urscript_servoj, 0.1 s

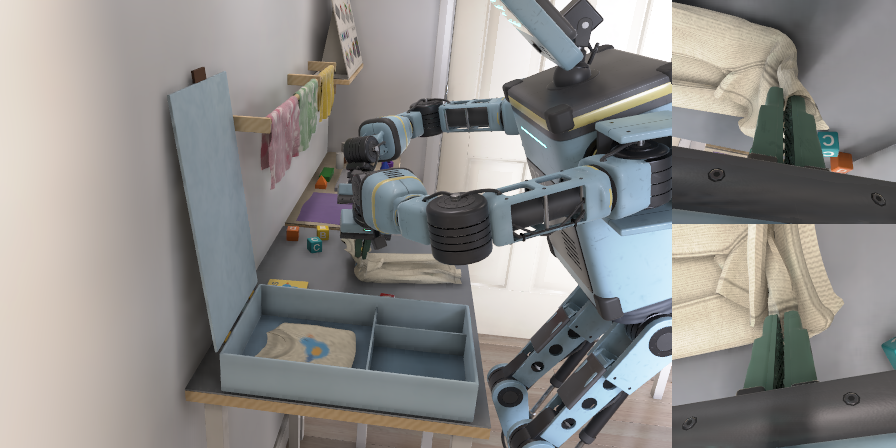R joints 99 45 -87 100 -87 64 -42, 502 -141 71, 0 42 -91, 100 6 3, 3. L joints 102 21 -91 93 -97 60 -17, 501 -24 72, 5 -42 -91, 100 5 4, 4. Torso joints 430. Base. Camera 573 1206 648, -1 -92 -38, -100 0 4
servoj([1.7248, 0.7788, -1.5232, 1.7456, -1.5146, 1.1122, -0.7356]) # right
rq_move(247) # right
servoj([1.7762, 0.3739, -1.5966, 1.6261, -1.6891, 1.0477, -0.2908]) # left
rq_move(247) # left
set_torso([0.430])
set_base([0.000, 0.000, 0.0000])

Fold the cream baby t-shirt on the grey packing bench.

servoj([1.7254, 0.8242, -1.5221, 1.8372, -1.5404, 1.1017, -0.6854]) # right
rq_move(244) # right
servoj([1.7898, 0.3928, -1.6041, 1.7103, -1.7294, 1.0566, -0.2144]) # left
rq_move(243) # left
